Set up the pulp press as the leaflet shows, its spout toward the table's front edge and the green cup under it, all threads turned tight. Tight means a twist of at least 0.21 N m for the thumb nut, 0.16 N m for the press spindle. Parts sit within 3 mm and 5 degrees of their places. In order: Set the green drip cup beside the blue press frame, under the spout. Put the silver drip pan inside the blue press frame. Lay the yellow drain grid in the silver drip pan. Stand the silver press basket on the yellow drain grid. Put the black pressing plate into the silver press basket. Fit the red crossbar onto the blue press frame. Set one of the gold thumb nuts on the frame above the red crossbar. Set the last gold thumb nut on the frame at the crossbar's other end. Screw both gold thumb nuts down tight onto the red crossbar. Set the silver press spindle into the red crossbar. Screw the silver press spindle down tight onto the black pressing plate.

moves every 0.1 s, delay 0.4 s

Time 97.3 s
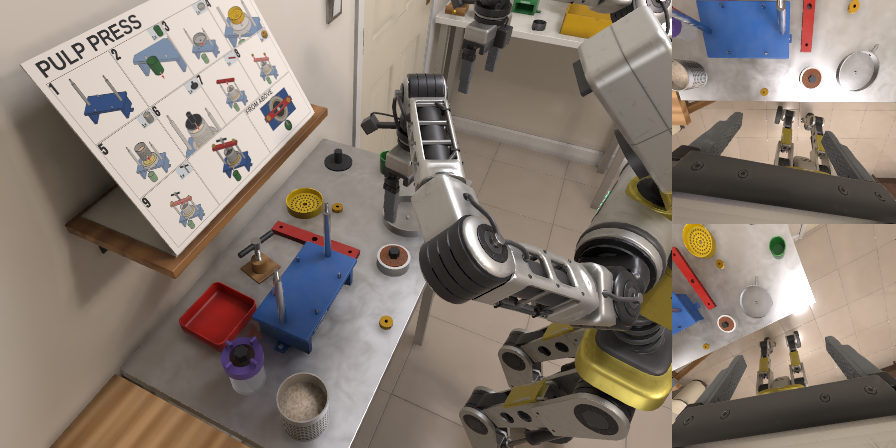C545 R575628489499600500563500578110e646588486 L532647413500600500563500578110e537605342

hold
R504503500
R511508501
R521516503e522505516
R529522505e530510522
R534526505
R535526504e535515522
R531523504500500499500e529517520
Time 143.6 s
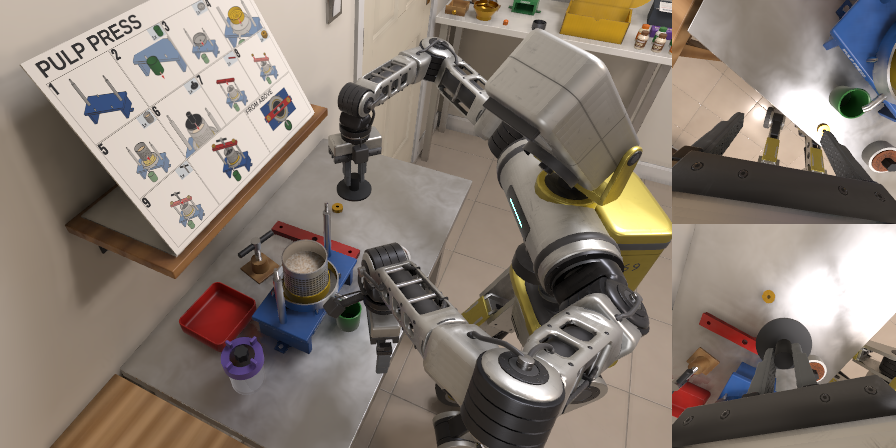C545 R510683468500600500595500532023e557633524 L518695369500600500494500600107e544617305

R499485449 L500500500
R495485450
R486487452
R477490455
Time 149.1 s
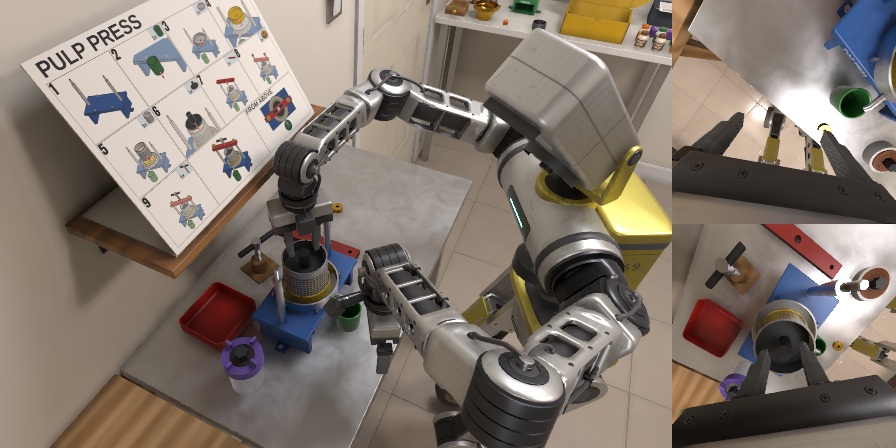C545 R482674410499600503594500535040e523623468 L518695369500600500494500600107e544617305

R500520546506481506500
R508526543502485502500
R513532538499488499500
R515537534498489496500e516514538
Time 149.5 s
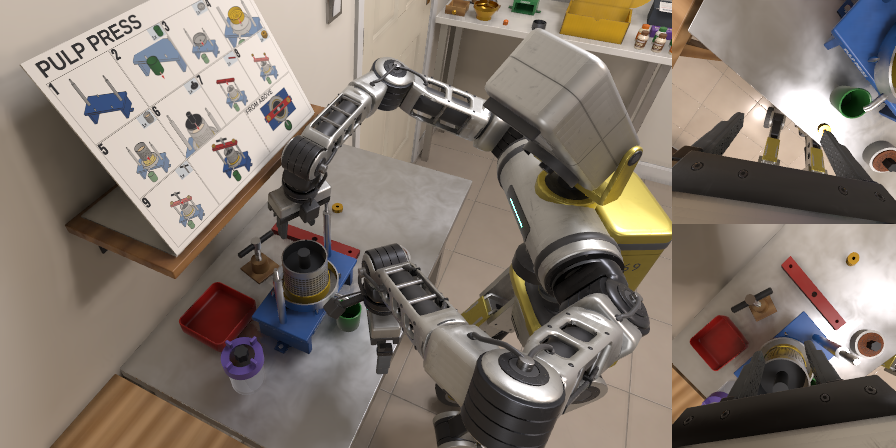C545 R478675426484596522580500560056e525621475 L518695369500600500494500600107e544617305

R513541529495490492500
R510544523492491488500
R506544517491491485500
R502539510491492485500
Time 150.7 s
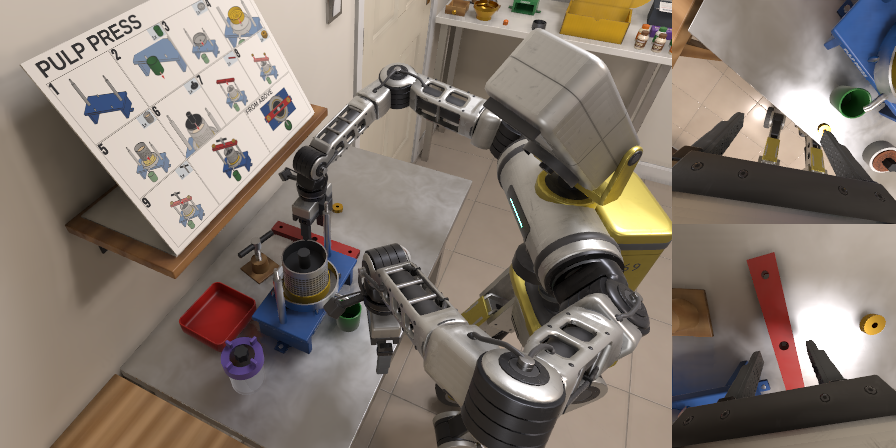C545 R485713457499600500545500589060e535640506 L518695369500600500494500600107e544617305

R500513499499500499500
R500516500
R500514500
R500510500
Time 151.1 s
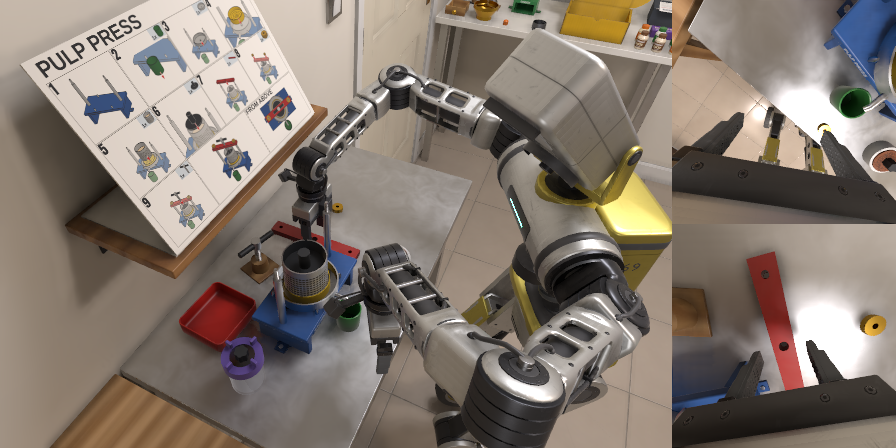C545 R485714457500600500544500590060e535640506 L518695369500600500494500600107e544617305

R500506500
hold
R500501500
R500501500500500500465
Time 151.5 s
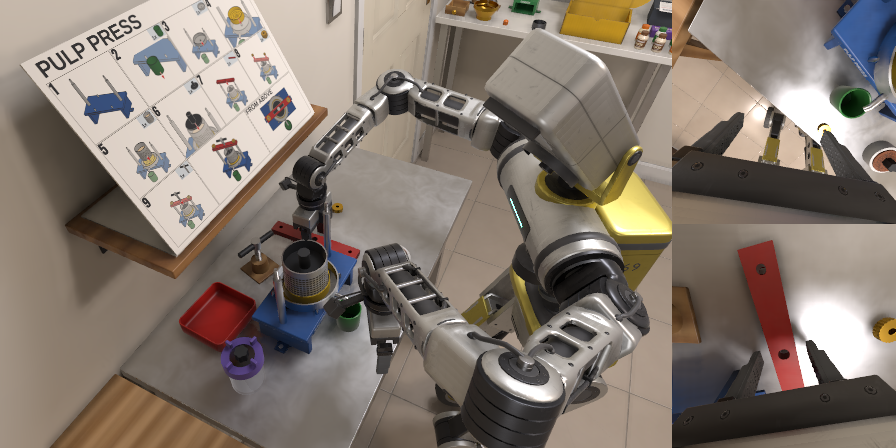C545 R485720457501600500544500590060e534643505 L518695369500600500494500600107e544617305

hold
R500500500
hold
hold
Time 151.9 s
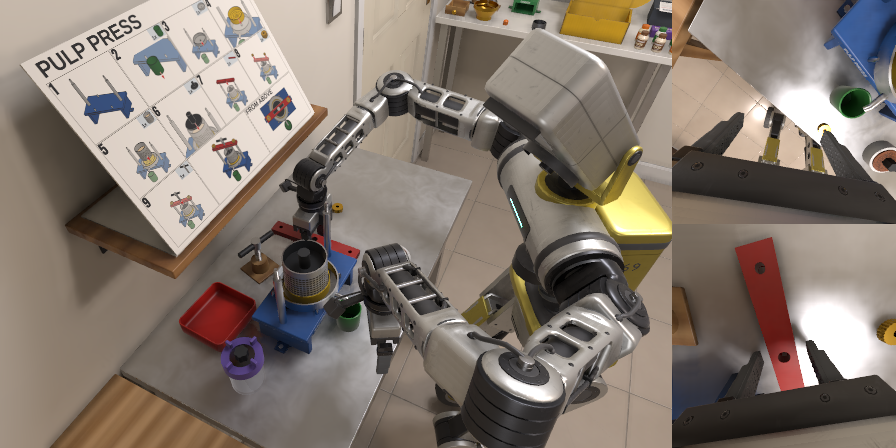C545 R485722457501600500544500590060e534644505 L518695369500600500494500600107e544617305

hold
R500488500
R503476499500501500500
R513464495500507501500e507480507
R525458491500514501500
R533457488500519500500
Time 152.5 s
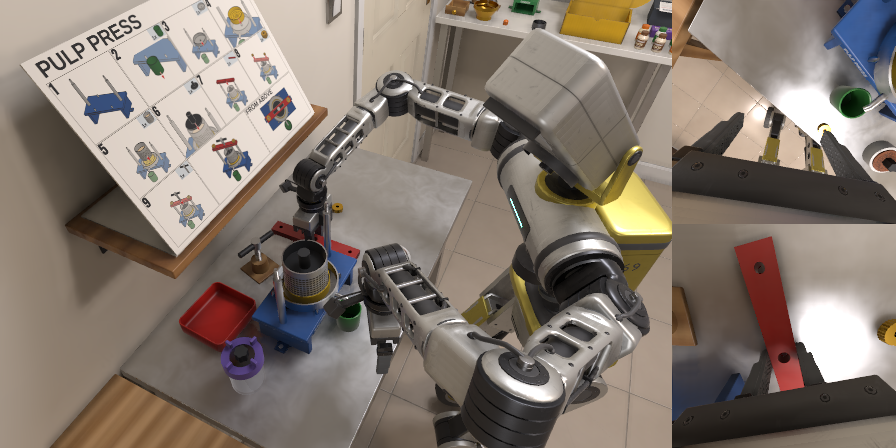C545 R485722457501600500544500590034e534644505 L518695369500600500494500600107e544617305

R535460486500522499500
R532459483500524499500
R527456480500525500500
R519455474500526500500e499474489
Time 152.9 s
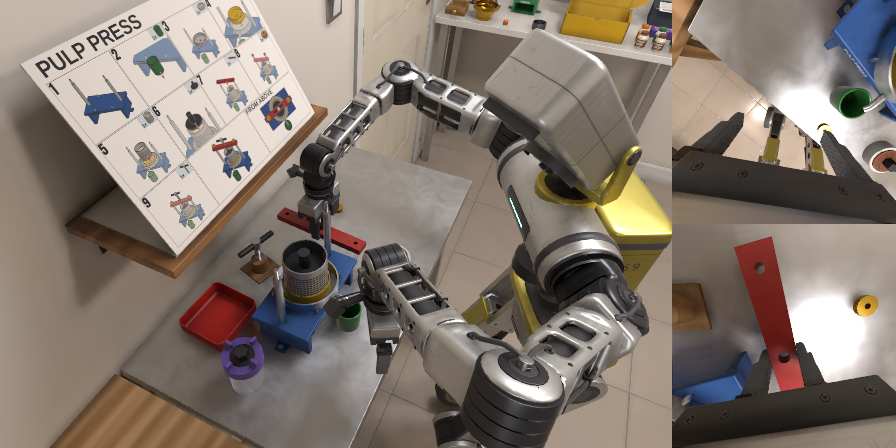C545 R491708455500600500554501584034e537637508 L518695369500600500494500600107e544617305

R512456469499527500500e494473481
R504458465500527500500e491472474
R497459464500528500500e490472468
R489461463500529501500e489475463
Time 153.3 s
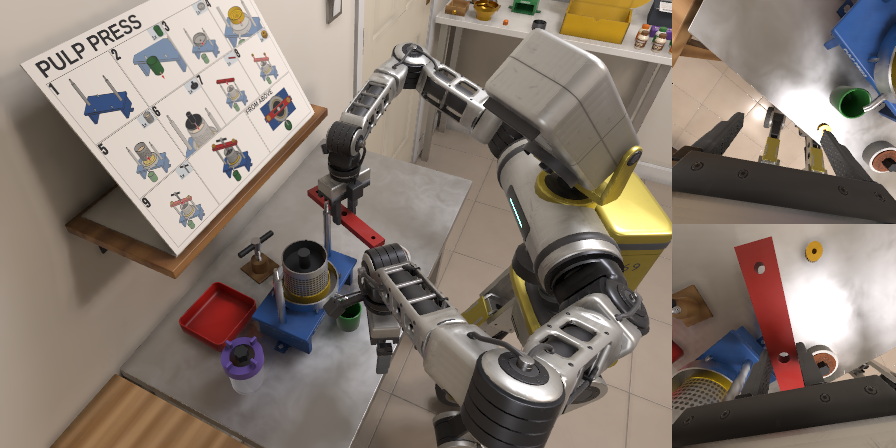C545 R504690448500600500580501560034e541628510 L518695369500600500494500600107e544617305

R482465463500529501500e489479460
R472474463500528501500e489484456
R464483465500528501500e488491454
R461494470500525501500e488499456
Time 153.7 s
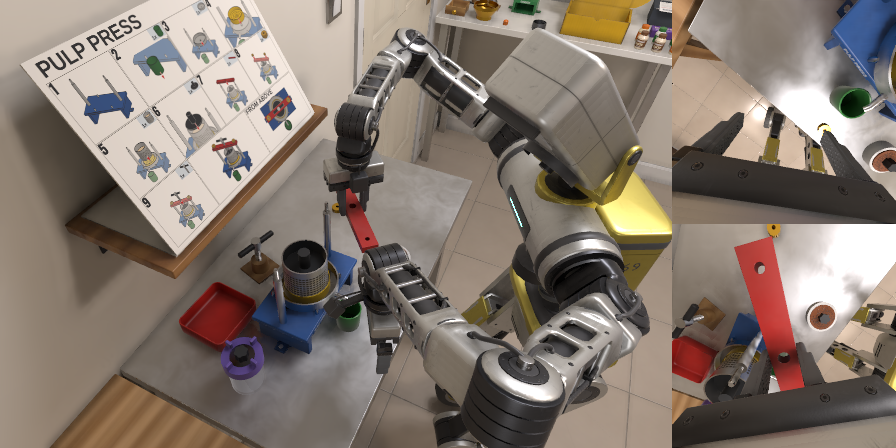C545 R507671433500600499598501522034e537616499 L518695369500600500494500600107e543617305

R463502477500520501500e489505461
R473505485500514501500e493506473
R484504492499508501500
R492502497
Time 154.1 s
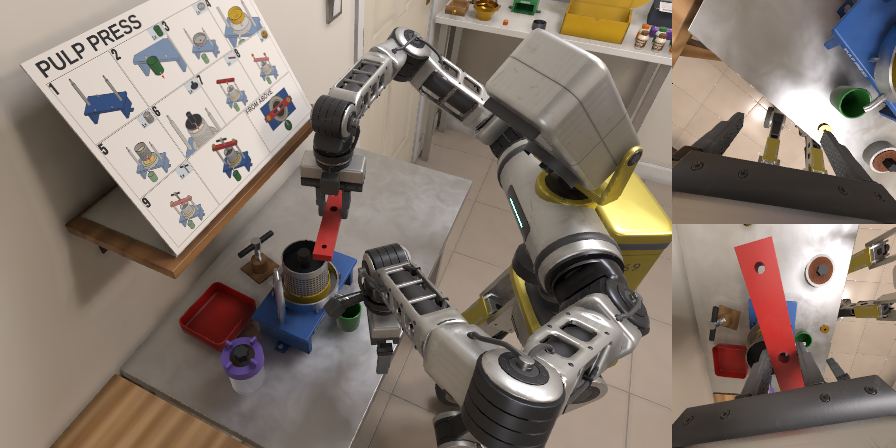C545 R495659417499600500597501478034e532609479 L518695369500600500494500600107e543617305

R496501499500501501500
hold
hold
hold
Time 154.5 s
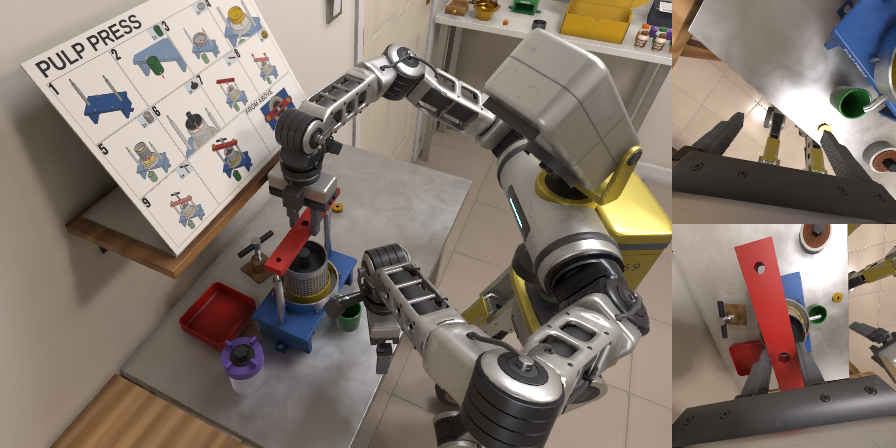C545 R483661409498600500590502456034e528611466 L518695369500600500494500600107e543617305

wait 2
R500500500
R500501499
R500503499501500500500
R501504499
R501505500
